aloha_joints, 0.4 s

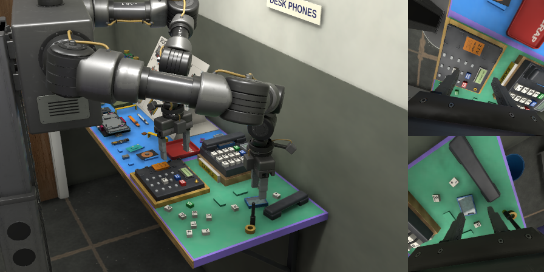R joints 80 24 -104 82 -71 -6 -29, 549 -205 66, 0 0 -100, -5 -100 0, 52. L joints 89 -2 -114 115 -67 -12 135, 359 13 107, 1 -3 -100, 94 35 0, 74. Torso joints 813. Base. Camera 27 -1367 881, 26 85 -45, 95 -30 0
[1.557, -0.038, -1.984, 2.000, -1.176, -0.205, 2.363, 0.67, 1.402, 0.413, -1.818, 1.431, -1.239, -0.107, -0.502, 0.47, 0.813, 0.000, 0.000, 0.000]

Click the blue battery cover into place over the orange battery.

[1.549, 0.258, -1.972, 2.041, -1.150, -0.277, 2.473, 0.67, 1.361, 0.338, -1.832, 1.342, -1.204, -0.119, -0.513, 0.47, 0.813, 0.000, 0.000, 0.000]
